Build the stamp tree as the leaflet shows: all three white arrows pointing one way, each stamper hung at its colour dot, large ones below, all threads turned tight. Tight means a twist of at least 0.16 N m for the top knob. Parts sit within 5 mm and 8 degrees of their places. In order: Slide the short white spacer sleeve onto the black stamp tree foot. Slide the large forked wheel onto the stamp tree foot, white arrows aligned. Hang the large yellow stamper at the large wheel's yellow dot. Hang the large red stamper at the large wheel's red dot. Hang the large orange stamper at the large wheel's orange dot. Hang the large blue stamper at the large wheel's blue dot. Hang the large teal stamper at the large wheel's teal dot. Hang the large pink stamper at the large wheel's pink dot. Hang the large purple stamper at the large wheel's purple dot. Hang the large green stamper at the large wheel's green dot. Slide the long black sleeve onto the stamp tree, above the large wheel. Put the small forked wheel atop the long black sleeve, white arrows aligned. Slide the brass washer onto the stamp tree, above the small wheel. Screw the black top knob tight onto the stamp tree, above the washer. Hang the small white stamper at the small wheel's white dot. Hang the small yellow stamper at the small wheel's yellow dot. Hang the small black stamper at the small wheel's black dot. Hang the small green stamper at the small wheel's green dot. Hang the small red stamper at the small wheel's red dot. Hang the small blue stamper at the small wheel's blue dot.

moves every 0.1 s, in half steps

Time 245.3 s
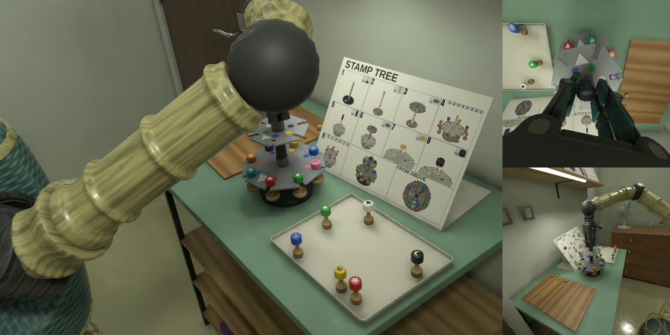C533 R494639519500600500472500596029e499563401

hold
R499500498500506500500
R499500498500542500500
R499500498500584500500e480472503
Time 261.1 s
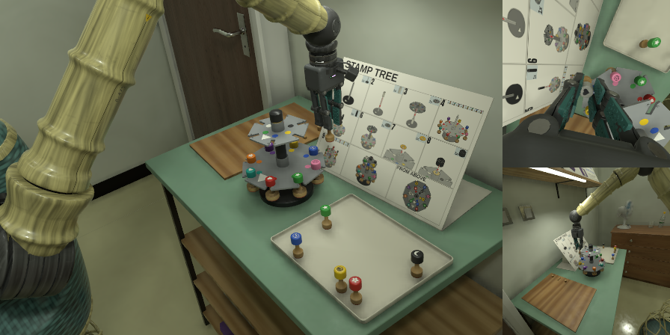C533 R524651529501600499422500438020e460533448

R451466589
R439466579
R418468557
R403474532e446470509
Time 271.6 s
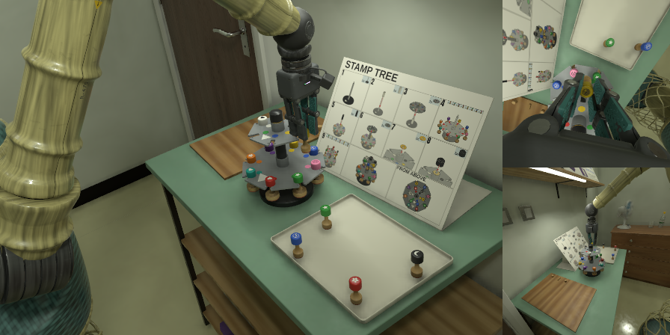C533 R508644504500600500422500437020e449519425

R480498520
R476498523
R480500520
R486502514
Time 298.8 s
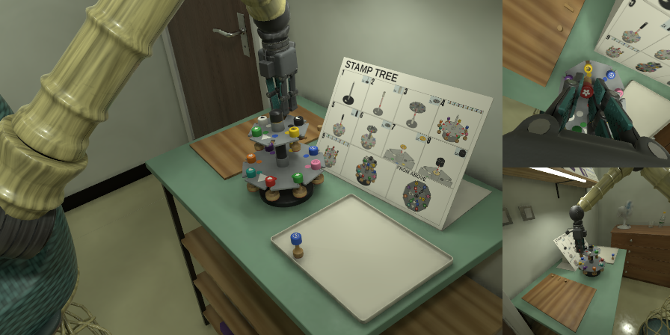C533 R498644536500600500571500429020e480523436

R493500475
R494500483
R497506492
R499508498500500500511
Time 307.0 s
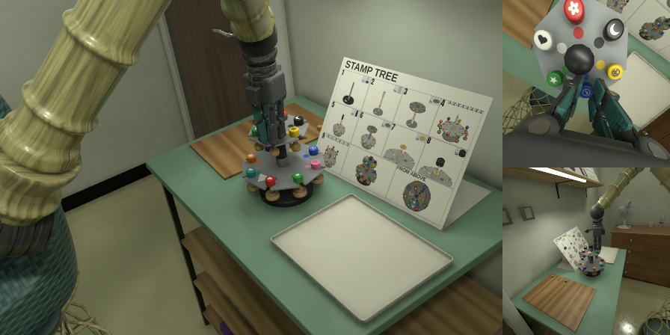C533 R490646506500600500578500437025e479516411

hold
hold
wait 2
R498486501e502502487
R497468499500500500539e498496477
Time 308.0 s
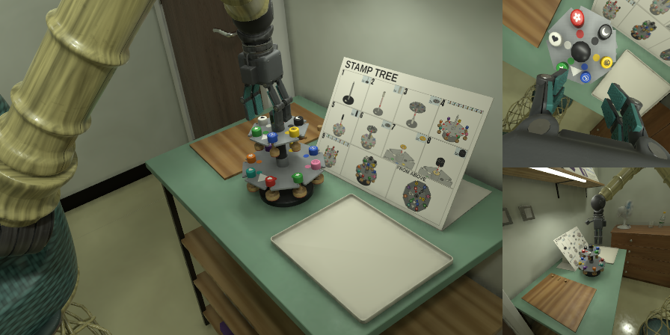C533 R489631503500600500578500437070e475512401

R490436453
R490450461
R492468477
R494482489
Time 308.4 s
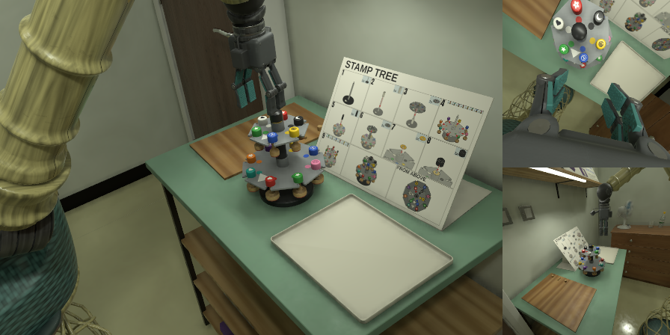C533 R487620495500600501578500437070e471509388

R498492494
hold
hold
hold
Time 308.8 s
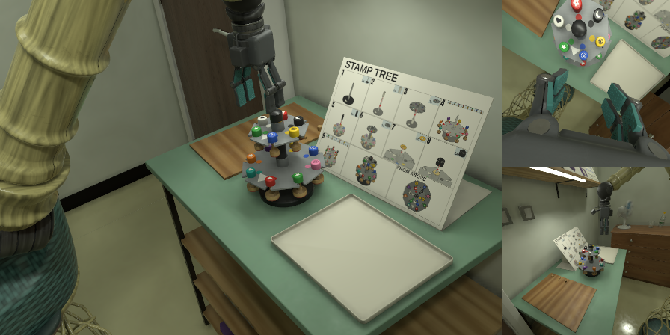C533 R487619494500600500578500437070e470509387

hold
hold
hold
hold
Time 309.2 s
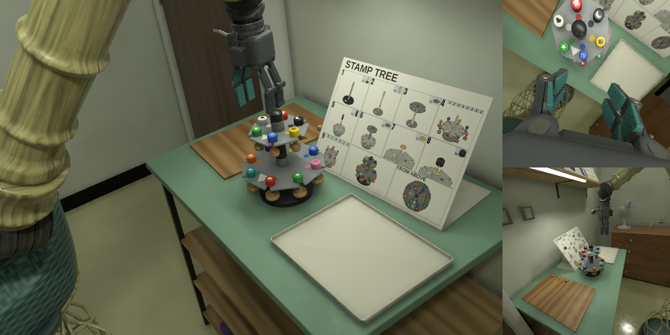C533 R487619494500600500578500437070e470509387

hold
hold
hold
hold
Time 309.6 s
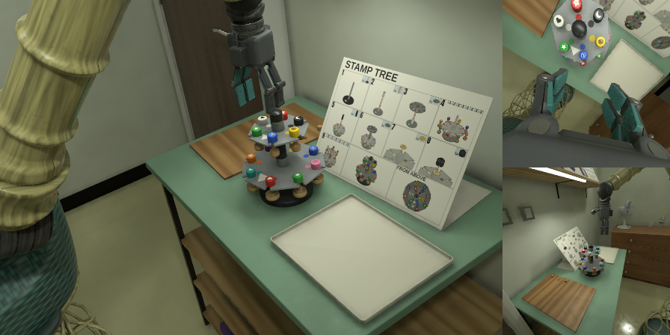C533 R487619494500600500578500437070e470509387

done
